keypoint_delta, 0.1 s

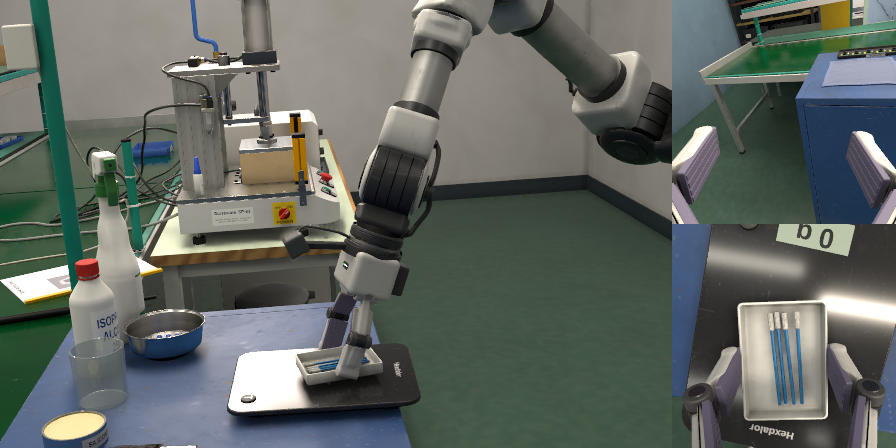R -21 412 952, -35 93 -10, -27 0 96, 65. L 452 272 516, -92 9 -39, -37 22 90, 96. Camera 454, -2 25 97, 100 6 0

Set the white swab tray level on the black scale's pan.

R500505500499499504501499495 L500500500
